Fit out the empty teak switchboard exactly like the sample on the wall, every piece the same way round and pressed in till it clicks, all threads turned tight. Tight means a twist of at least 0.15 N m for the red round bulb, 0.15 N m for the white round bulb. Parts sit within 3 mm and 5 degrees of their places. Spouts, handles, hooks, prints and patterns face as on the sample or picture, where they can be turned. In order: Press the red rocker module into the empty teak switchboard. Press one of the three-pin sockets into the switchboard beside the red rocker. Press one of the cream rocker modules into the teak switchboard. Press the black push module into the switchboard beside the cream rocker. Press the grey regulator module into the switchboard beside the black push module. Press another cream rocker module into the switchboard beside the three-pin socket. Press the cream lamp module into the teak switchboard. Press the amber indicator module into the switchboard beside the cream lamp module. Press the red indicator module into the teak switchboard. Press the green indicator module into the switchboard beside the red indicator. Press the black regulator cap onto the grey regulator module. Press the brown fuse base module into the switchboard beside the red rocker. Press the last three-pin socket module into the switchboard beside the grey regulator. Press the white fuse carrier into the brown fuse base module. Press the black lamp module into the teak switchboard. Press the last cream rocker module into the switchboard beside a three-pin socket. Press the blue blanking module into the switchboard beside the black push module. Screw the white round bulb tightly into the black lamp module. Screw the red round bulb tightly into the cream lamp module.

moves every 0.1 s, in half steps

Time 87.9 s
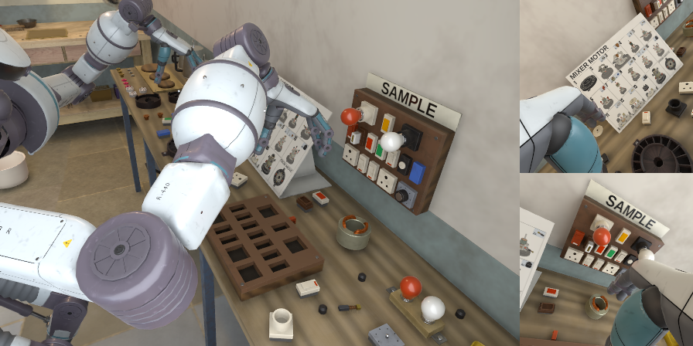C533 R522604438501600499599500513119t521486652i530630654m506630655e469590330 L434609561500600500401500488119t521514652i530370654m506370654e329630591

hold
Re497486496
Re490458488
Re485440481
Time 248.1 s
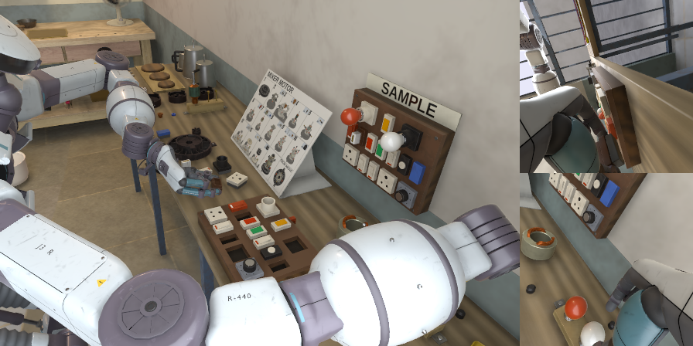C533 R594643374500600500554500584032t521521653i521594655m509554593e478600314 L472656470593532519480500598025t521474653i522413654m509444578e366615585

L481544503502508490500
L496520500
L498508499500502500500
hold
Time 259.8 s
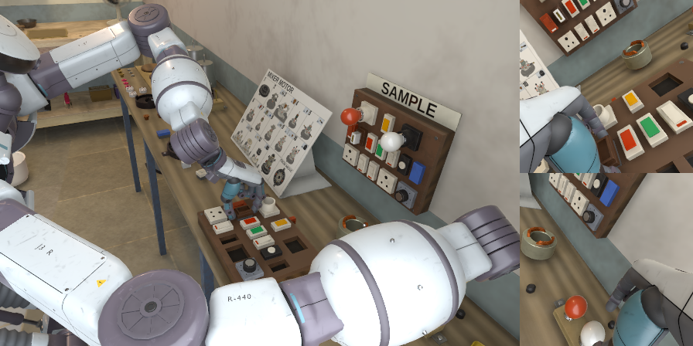C533 R594643374500600500554500584032t521521653i521594655m509554593e477600314 L495657445499600501412500452028t521476653i522411655m508444578e425564531

Lt500503500i500497500
Lt500504500i500496500
Li500495500
Lt500504500
Lt500505500i499494500
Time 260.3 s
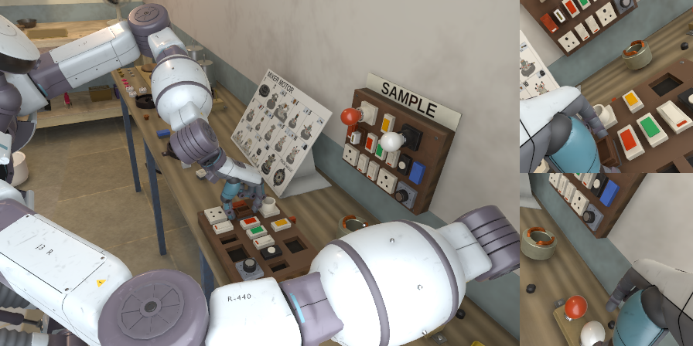C533 R594643374500600500554500584032t521521653i521594655m509554593e477600314 L495657446500600501413500452029t521476653i523410655m508444578e425564531

Lt500506500
Li499493500
Lt500507500
Lt500508501i499493500
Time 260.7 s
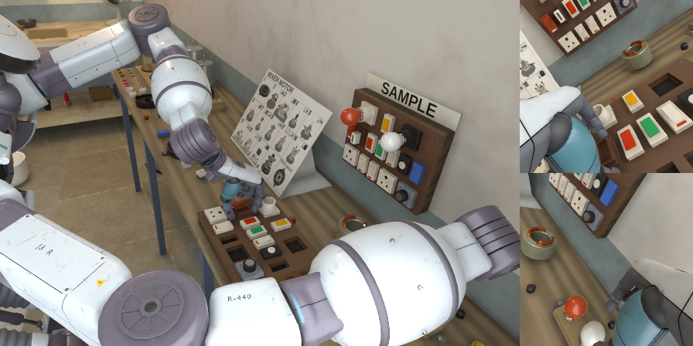C533 R594643374500600500554500584032t521521653i521594655m509554593e478600314 L495657445500600501412500452029t521476653i522410654m508444578e425564531

Li499492500
Lt500509501
L502500501
L500496500t500510500i499492500
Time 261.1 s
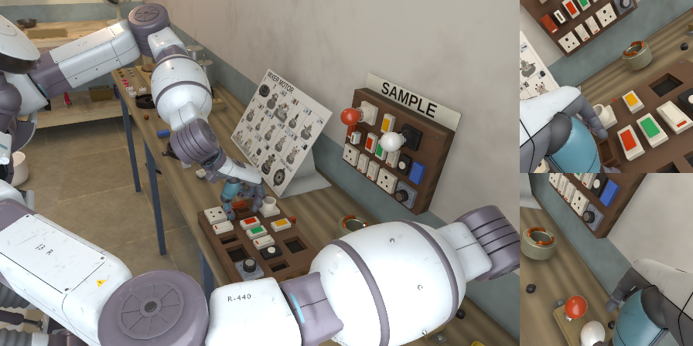C533 R594643374500600500554500584032t521521653i521594655m509554593e477600314 L495656445500600501412500452030t521477653i522409654m508444578e425564531

L500484500i500492500e496488498
L500470500t500510500e492478499
L501468498t499510500
L502478501t500499500i500498500m500502515
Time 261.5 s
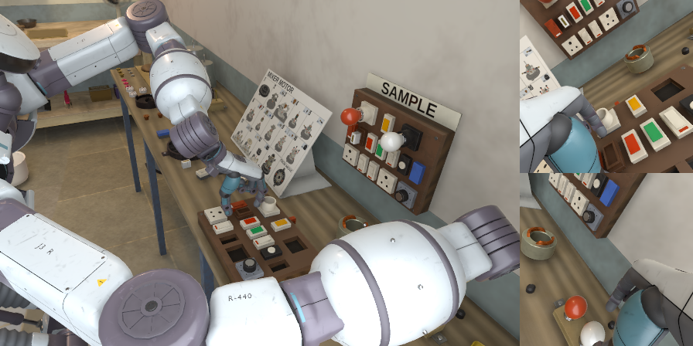C533 R594643374500600500554500584032t521521653i521594655m509554593e478599314 L495652445499600501413500451043t521486653i522402654m508444578e424561531

L502490501t500490500i500507500
L501496503t500485500i500511500
Lt500487500i500511500
L497498501499500497500t500490500i501510500
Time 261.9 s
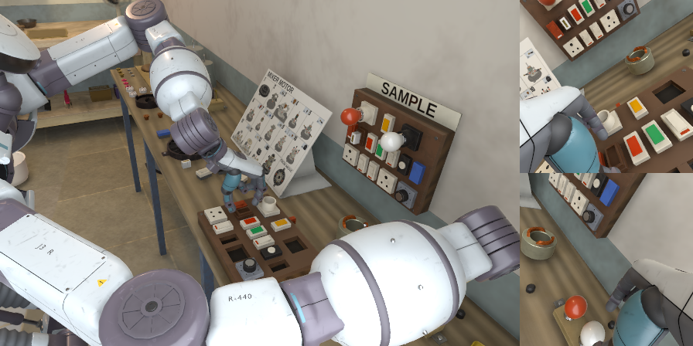C533 R595643374500600500554500584032t521521653i521594655m509554593e477599314 L495651446499600500413499451025t521474653i522411654m509446593e424561531

Lt500491500i501510500
L500500500t500491500i501511500
L500504500t500490500i500504500
L500506500t500497500i500504500
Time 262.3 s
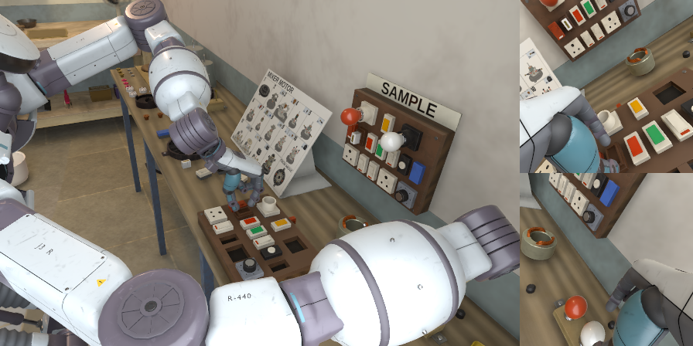C533 R594643374500600500554500584032t521521653i521594655m509554593e477599314 L495651446500600500413500451009t521464653i523422655m509446593e423561532

L500510500t500497500i500502500
L500516500t500500499i500502500
L500522500t501494499i501506499m500500498
L500524500t500498500i500501500m500499500
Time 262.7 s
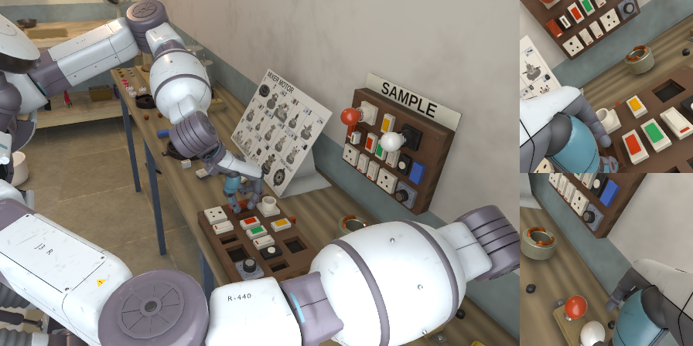C533 R594643374500600500554500584032t521521653i521594655m509554593e477599314 L495652446500600500413500451006t521461653i524424655m509446593e424562532

L500532500t501496499i501503499m500500499e508510492
L498538499t501492498i501508498m500500497e508514497
L500540500t501488496i502513496e509516495
L500538500t501489497i502512497m500500496e509516495
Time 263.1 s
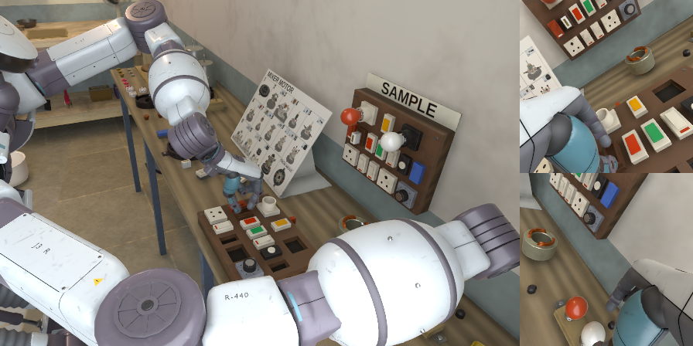C533 R594642374501600500554499584032t521521653i521594655m509554593e477599314 L495653446502600500413502451005t521460652i524424654m509445590e424562531

L500530500t501490497i501510497m500500496
L500518500t501491498m500500497
L500504500t501495499i501505499m500500499
L498490499t500503500i499496500m500500503
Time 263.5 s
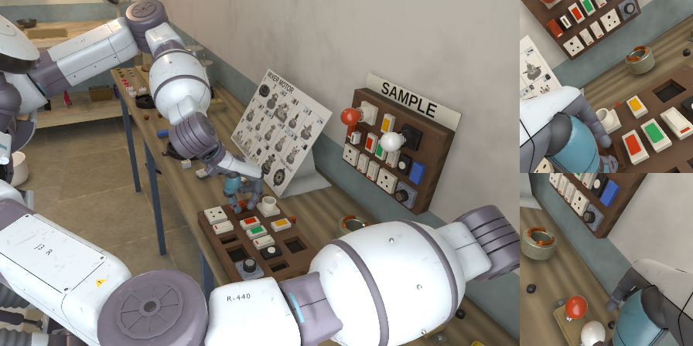C533 R594643374500600500554500584032t521521653i521594655m509554593e478600314 L496653446501600500413501451005t521460652i524424654m509445586e424562531

L499488497t500509501i499491501m500499504
Lt500511501i499489501m500500503
Lt500508501i499492501m500500503
Li499497500
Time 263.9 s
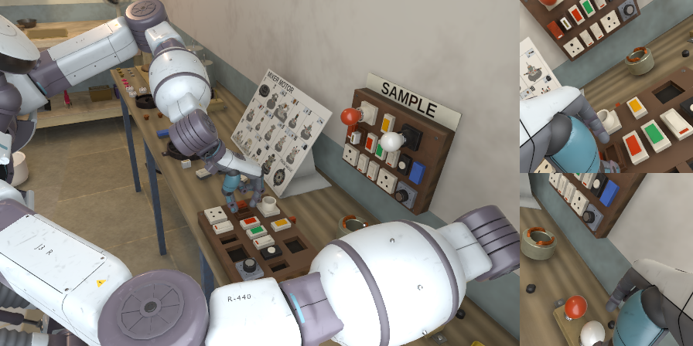C533 R594643374500600500554500584032t521521653i521594655m509554593e477600314 L495651446500600500413500451019t521469653i523414655m509445591e424561532

Lm500500502
L501498503t500499500i500501500
L499486506500504500500t500502500i500497500
L497476516500510500500t500506500i499494500
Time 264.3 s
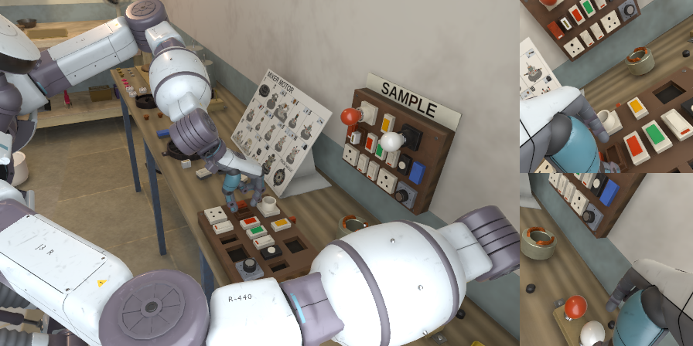C533 R595643374500600500554500584032t521521653i521594655m509554593e478600314 L495650446500600500412500452020t521470653i522414655m509445592e423561532

L493476545500526500500t500510500i499491500e454488558
L488484576500544500500i499492500e425492594
L486492605500562500500e396496620
L481498621499572502500e378514632
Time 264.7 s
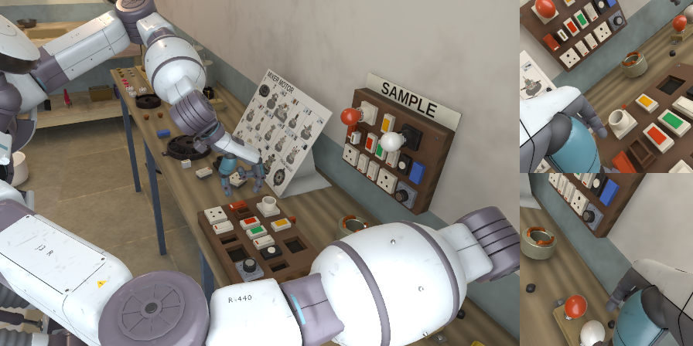C533 R595643374500600500554500584032t521521653i521594655m509554593e477599314 L494647459500600501402500479034t521479653i521404655m509445592e410559548

L482500619499570502500e378526623
L485502607497564501500e393536599
L488502595497558501500e409534576
L488512591500554500500e421542565
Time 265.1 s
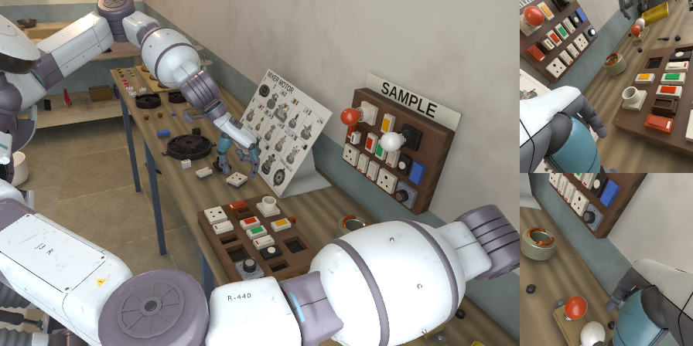C533 R594643374500600500554500584032t521521653i521594655m509554593e477600314 L490647481500600501403500524035t521480653i521404655m509445592e388564569

L490532587500552500500e436552555
L490548581497548501500e451566546
L494546558497534501500e472554529
L496536533500518500500
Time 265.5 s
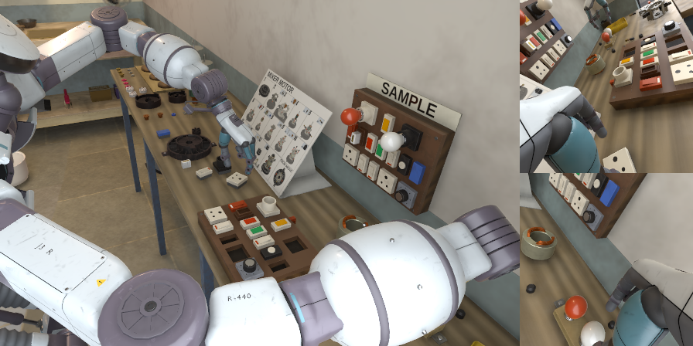C533 R594643374500600500554500584032t521521653i521594655m509554593e477599314 L488654496500600500416500554035t521480653i521404655m509445592e378576578

L498518510502508501500
hold
hold
hold
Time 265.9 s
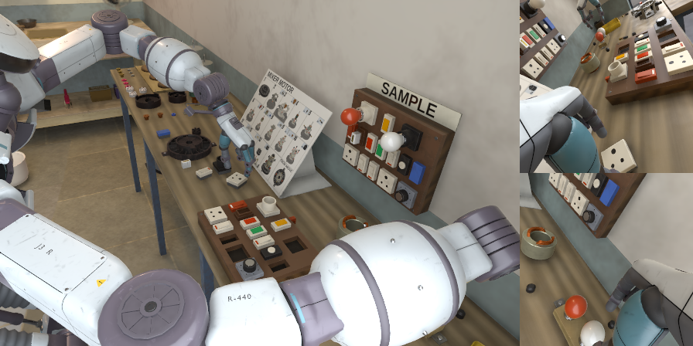C533 R594643373500600500554500584032t521521653i521594655m509554593e477599314 L488656498500600500418500557035t521480653i521404655m509445592e378577578

L500504500
L500510500500498500500
L498520499
L498526499
